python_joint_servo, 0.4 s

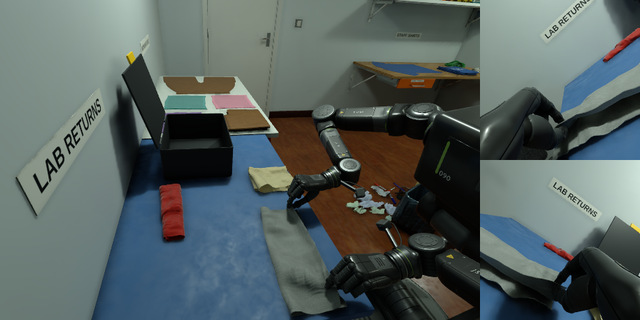R joints 76 51 -98 131 -14 -76 101, 510 -137 36, 59 10 -80, 80 0 60, 0, tips 16 41 122, 17 53 124, 7 45 63, -10 43 56, -22 42 51. L joints 96 41 -120 130 -7 -88 112, 513 135 36, 60 1 -80, -80 1 -60, 0, tips 14 -42 124, 17 -54 125, 6 -45 63, -10 -43 56, -22 -41 51. Torso joints 187. Base. Camera 812 411 577, -19 -82 -53, -98 19 5
right.servo_j([1.326, 0.885, -1.714, 2.279, -0.245, -1.335, 1.766])
right.gripper.move(0.000)
right.move_thumb(0.016, 0.041, 0.122)
right.move_index(0.017, 0.053, 0.124)
right.move_middle(0.007, 0.045, 0.063)
right.move_ring(-0.010, 0.043, 0.056)
right.move_little(-0.022, 0.042, 0.051)
left.servo_j([1.672, 0.719, -2.092, 2.264, -0.121, -1.528, 1.952])
left.gripper.move(0.000)
left.move_thumb(0.014, -0.042, 0.124)
left.move_index(0.017, -0.054, 0.125)
left.move_middle(0.006, -0.045, 0.063)
left.move_ring(-0.010, -0.043, 0.056)
left.move_little(-0.022, -0.041, 0.051)
torso.move(0.187)
base.move(0.000, 0.000, 0.000)

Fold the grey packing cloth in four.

right.servo_j([1.226, 0.856, -1.787, 2.225, -0.573, -1.386, 1.866])
right.move_thumb(0.017, 0.052, 0.118)
right.move_index(0.019, 0.042, 0.119)
right.move_ring(-0.011, 0.043, 0.056)
left.servo_j([1.562, 0.702, -2.164, 2.220, -0.414, -1.625, 2.031])
left.move_thumb(0.017, -0.057, 0.118)
left.move_index(0.020, -0.039, 0.119)
left.move_little(-0.021, -0.041, 0.051)
torso.move(0.188)
